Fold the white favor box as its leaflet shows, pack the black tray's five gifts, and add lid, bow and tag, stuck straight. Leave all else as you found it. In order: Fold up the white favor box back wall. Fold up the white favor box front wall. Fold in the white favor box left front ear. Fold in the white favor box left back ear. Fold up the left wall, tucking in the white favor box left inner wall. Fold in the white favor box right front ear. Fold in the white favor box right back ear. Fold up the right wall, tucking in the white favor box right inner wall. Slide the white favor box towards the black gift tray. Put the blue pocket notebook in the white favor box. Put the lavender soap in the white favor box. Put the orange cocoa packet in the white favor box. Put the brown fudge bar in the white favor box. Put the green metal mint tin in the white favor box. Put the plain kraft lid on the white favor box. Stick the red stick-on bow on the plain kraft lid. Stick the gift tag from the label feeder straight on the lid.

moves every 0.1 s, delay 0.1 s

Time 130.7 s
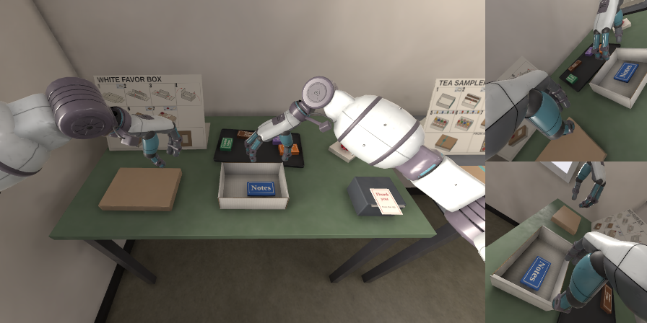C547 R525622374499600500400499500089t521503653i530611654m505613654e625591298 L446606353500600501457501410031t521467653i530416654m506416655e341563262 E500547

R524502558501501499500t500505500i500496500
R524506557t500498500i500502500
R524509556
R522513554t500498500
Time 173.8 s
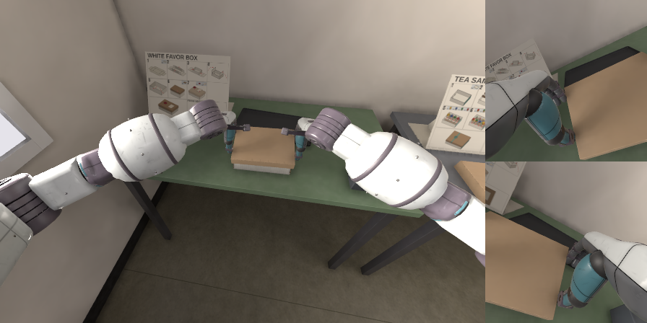C547 R552628390494598517522484596071t517513652i528604655m506605654e635600280 L490627397511598516498516401070t517486653i527396655m506395654e385591301 E500547

R499501511498501501500 L508501513498502500500
R498501508496500501500 L507501510496501500500
R497502505494500501500 L506502505493501500500
R497502505493500502500 L505503503492501501500
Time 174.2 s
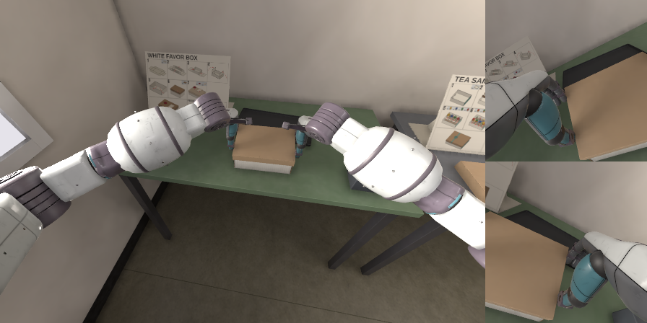C547 R553629393493599512524490597071t517513652i528604655m506605654e634600282 L492628402510599510496511401071t517486653i527396655m506395654e389590305 E500547

R496503504492499502500 L505504503493501501500
R496506503494499501500 L505506502495501500500
R496507502 L505507501497501500500
R496507500499499501500 L505507499498501500500
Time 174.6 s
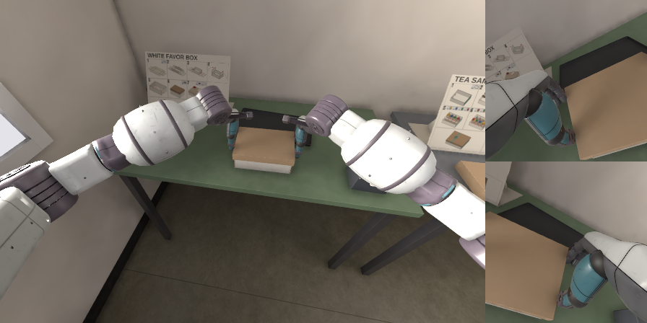C547 R553631394492600503524499597071t517513652i528603655m506605654e631599285 L492631403509600501496501400071t517486653i527396655m506395654e392589308 E500547

R496505500 L505504498
L504502499
R495500500500500500500
hold
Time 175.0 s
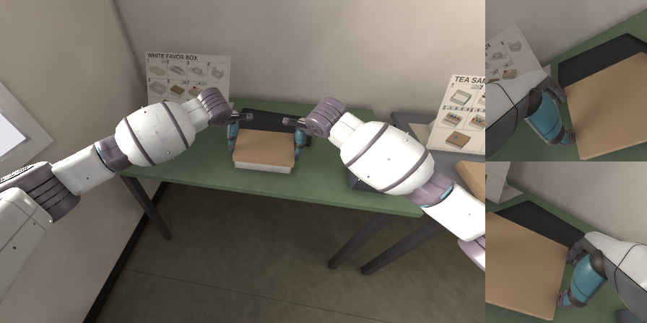C547 R553633394491600502524500597071t517513652i528603655m506605654e631600285 L492633403508600500496500400071t517486653i527396655m506395654e393589308 E500547

hold
R500499499 L502500499e498497501
R504497498 L498499500
R509492498 L492496501
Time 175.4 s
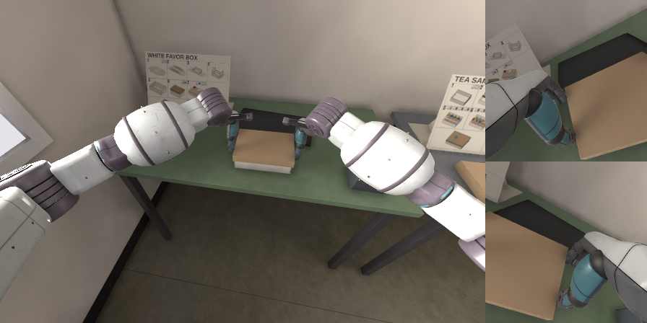C547 R554633394492600502524500597071t518513653i529603655m506605654e631600285 L491633403508600500496500400071t518487653i528396655m506395654e392589308 E500547

R514485499500499500500e512488496 L488491501
R518476501500498500500 L487481501t501502500m500499500
R522470506500496500500m500499500 L488472499t501498500i500501500m500502500
R533478515500491499500 L485473494500500501500t501495500i500505500m500505500
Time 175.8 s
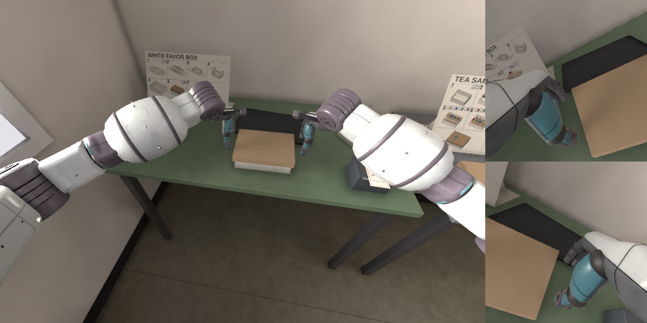C547 R560625394491600502521500598073t522512653i530604655m506605654e635596284 L487627403509600500495500400073t521489653i530395655m506395654e389586307 E500547

R546488524500486498500 L480479488
R555496528500484498500 L473486482500500502500t500496500i500505500m500505500e473489486
R558499530501483499500 L467491478t500496500i500505500m500505500e469489482
R559500531501482499500 L465493476499500502500i500505500m500505500e468491478
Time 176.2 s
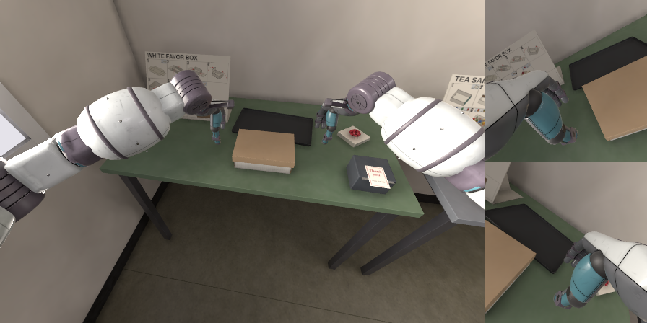C547 R580621405494600500501500600072t522512653i530604655m506604654e641588282 L476618397507600501495501400062t522483653i529401655m506401654e380582303 E500547

R559501531501482498500 L465494475499500503500t500496500i500505500m500505500e470492477
R560500532501482498500 L465493476t500496500i500505500m500504500e470490476
R560502531501483498500 L465494476499500502500t500496500i500505500m500504500e470490474
R557501530501484498500 L466494477499500503500t500496500i500505500m500504500e472489474
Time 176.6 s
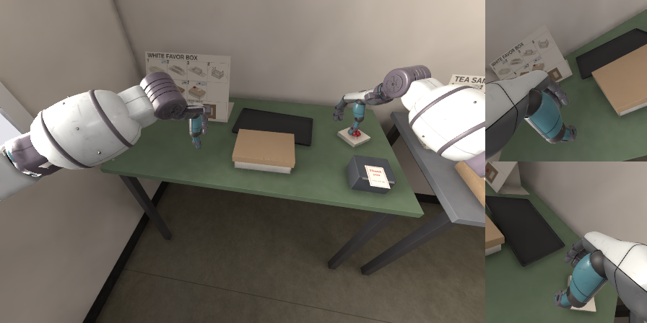C547 R606621419497600499473500596072t522512653i530604655m506604654e643581285 L461615386504600501495501400051t522479653i529408655m506407654e367578293 E500547

R551500527501485498500 L469495478t500496500i500505500m500504500e476489476
R537500520501488498500 L477497483499500502500t500496500i500505500m500504500
R523501513501492498500 L486498490t500496500i500506500m500504500
R511501507 L494499496t500495500i500505500m500504500
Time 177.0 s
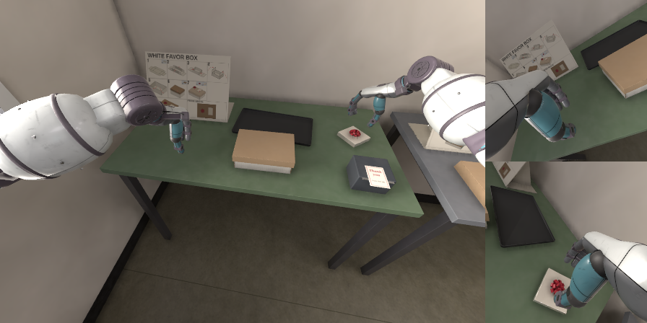C547 R625621429499600499454500589072t522512653i530604655m506604654e636576296 L450613378500600501495501400041t522474653i529414655m506412654e356574282 E500547

L498500499t500495500i501506500m500504500
Lt500495500i501506500m500504501
Lt500495500i500506500m500504501
Lt499495500i500506500m500505500
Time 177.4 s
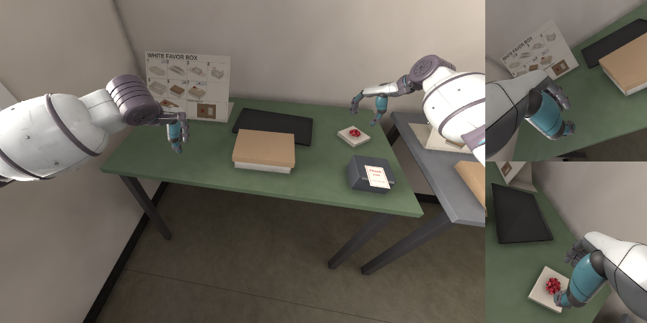C547 R627621430500600500453500588072t522512653i530604655m506604654e634575298 L448613377500600500495500400029t522468653i530421655m506417655e355573281 E500547

Lt499495500i500506500m500506500
R500500500 Lt500495500i500506500m500506500
Lt500495500i500506500m500506500
Lt500495500i500506500m500506500
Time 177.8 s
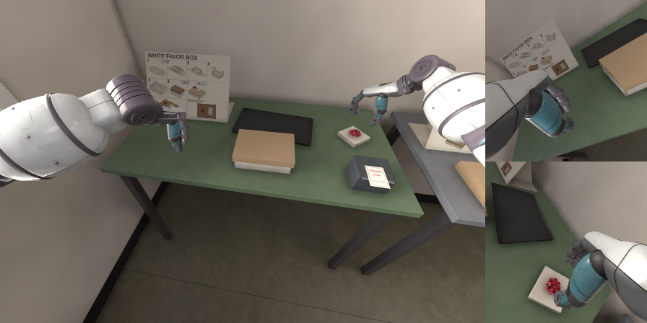C547 R627621430500600500453500588072t522512653i530604655m506604654e634575298 L448613377500600500495500400015t521462653i530429655m506424655e355573281 E500547

Lt500495500i500506500m500506500
Lt500494500m500506500
Lt500494499m500506499
R500504500 Lt500494499m500505499
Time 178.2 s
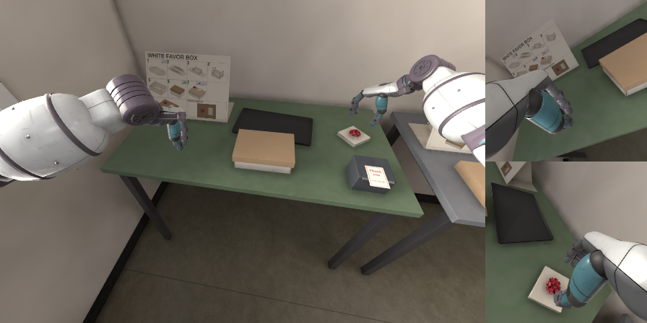C547 R627621430500600500453500588072t522512653i530604655m506604654e634575298 L448613377500600500495500400002t522456654i530435655m506432655e355573281 E500547

R501510500 Lt500495500
R502521500 Lm500501500
R502531500 Lt500496500
R502536499 Lt501492497i499507497m500503499
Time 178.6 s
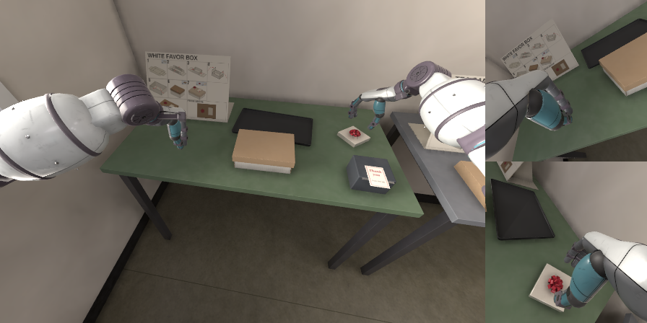C547 R628627430500600500453500588072t522512653i530604655m506604654e633577298 L448613377500600500495500400000t522451654i530435655m506436654e355573281 E500547

R501533500t500501500 Lt502484494i499512495m500505498
R500524500t500505500i500497500m500496500 Lt501490497i500508497m500503499
R500516499t500506500i500495500m500495500 Lt501496499i500504498m500499500
R501507500501500499500t500506500m500495500 Lt500500499i500502499
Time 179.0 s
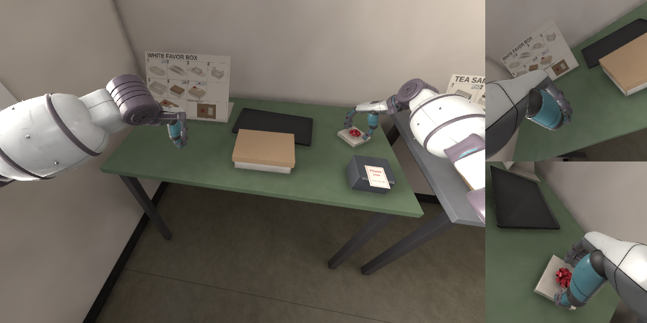C547 R628640430500600500453500588068t522514653i530603655m506602654e630582298 L448613377500600500495500400000t521449653i530436655m506438653e355573281 E500547

Rt500504500i500495500m500495500 Lt500500499i500502499
Rt500504500i500495500m500495500
Ri500495500m500495500
Rt499503500i500495500m500495500
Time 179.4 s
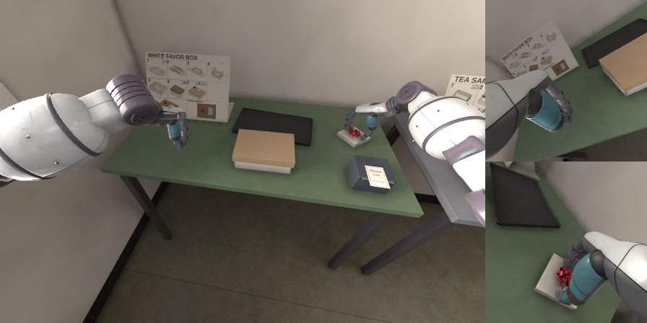C547 R628641430500600501452500588056t522520653i530596655m506596654e630583298 L448613377500600500495500400000t521450652i530436655m506437653e355573281 E500547

Rt499503500i500495500m500495500
Rt500504500i500494500m500495500
Ri500500499m500501500
Rt500499500i500499500m500501500
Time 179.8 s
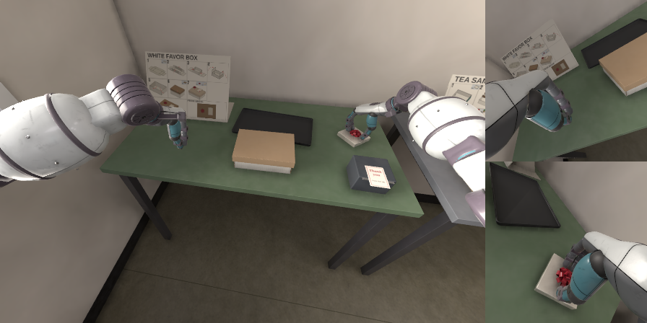C547 R628641430500600501452500588047t521523653i530590655m506590654e630583298 L448613377500600500495500400000t521451652i530436655m506437653e355573281 E500547

Rt500503500i500497500m500499500 Lt501498500
Rt500506499i500494499m500496499
Rt501509499i500493499m500496499 Lt501497500
Li499503499
